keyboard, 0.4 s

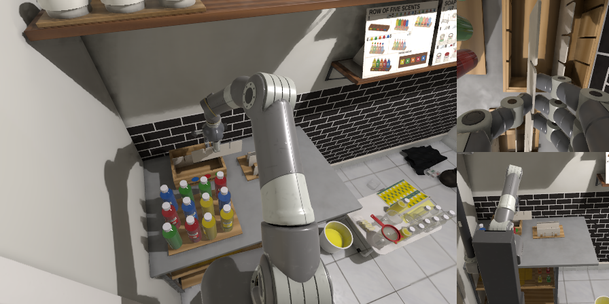R -72 800 721, -3 99 11, -30 -12 95, 0, tips 0 -11 175, 30 9 177, 0 9 177, -30 9 177. Base. Camera 1028, 0 76 65, 100 0 0

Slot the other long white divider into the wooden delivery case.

> a88 f9 s9 e1
